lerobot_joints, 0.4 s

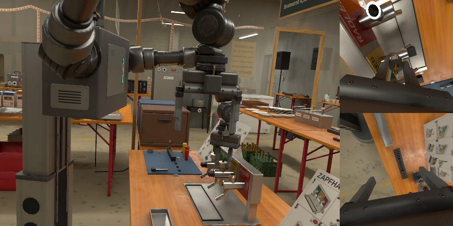R joints 140 47 -134 122 -70 25 -124, 437 -360 1170, 0 0 -100, 99 17 0, 110. L joints 100 11 -129 91 -53 9 -120, 541 136 934, 0 0 -100, -94 34 0, 34. Torso joints 825. Base. Camera 409 -988 1287, -8 99 -15, 99 9 7
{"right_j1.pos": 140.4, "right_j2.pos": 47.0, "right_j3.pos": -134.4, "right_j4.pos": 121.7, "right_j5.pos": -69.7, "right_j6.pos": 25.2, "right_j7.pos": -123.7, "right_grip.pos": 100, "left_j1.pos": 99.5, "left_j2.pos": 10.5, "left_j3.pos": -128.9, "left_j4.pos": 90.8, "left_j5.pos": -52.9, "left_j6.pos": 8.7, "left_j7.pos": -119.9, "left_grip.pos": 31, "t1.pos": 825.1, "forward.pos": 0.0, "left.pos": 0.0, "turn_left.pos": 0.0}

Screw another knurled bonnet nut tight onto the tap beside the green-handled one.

{"right_j1.pos": 140.4, "right_j2.pos": 47.0, "right_j3.pos": -134.4, "right_j4.pos": 121.6, "right_j5.pos": -69.7, "right_j6.pos": 25.2, "right_j7.pos": -123.7, "right_grip.pos": 100, "left_j1.pos": 99.6, "left_j2.pos": 10.4, "left_j3.pos": -129.2, "left_j4.pos": 90.8, "left_j5.pos": -52.7, "left_j6.pos": 8.8, "left_j7.pos": -121.2, "left_grip.pos": 45, "t1.pos": 825.0, "forward.pos": 0.0, "left.pos": 0.1, "turn_left.pos": 0.0}
